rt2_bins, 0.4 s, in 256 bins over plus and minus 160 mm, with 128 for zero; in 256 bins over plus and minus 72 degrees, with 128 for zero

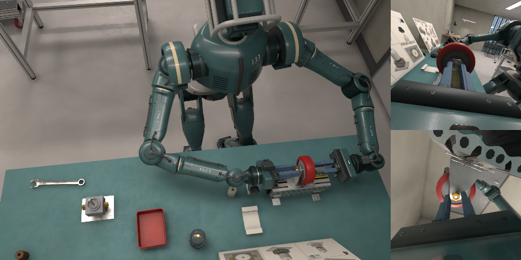R 485 108 167, 13 99 2, -83 12 -54, 24. L 497 193 166, -12 -99 3, -99 12 -2, 17. Base. Camera 778 -345 1204, -45 14 -88, 25 97 2

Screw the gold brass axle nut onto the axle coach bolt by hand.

0 128 128 127 114 44 133 199 128 128 128 128 128 128 215 128 128 128
